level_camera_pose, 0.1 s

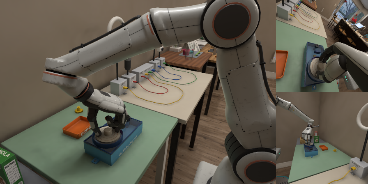R -100 430 565, -1 100 3, 85 -1 53, 48, tips 21 32 177, 33 101 178, 9 101 178, -14 57 94, -30 56 85. Camera 527, 2 43 90, 100 -4 0
R475608391499600503585499553048t500500500i500500500m500500500r500500500l500500500

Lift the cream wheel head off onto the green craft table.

R475607391499600503585499553047t500502500i500498500m500497500r500499500
